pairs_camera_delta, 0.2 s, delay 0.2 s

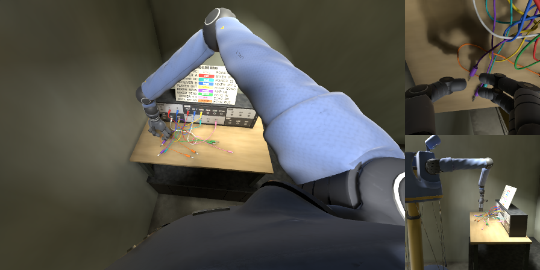R -289 14 952, -2 62 79, 96 23 -16, 22, tips 0 -23 158, 15 21 160, -15 22 160. Head -19 53. Camera 854, 1 -60 -80

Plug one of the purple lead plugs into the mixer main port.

position x=+0 y=+7 z=+11 rotation rx=+5.4 ry=+6.3 rz=+4.5 grip=-1 thumb thumb_x=+0 thumb_y=+0 thumb_z=+0 index index_x=+0 index_y=+1 index_z=+0 middle middle_x=+0 middle_y=+0 middle_z=+0 | head pan=+0.1 tilt=-0.1
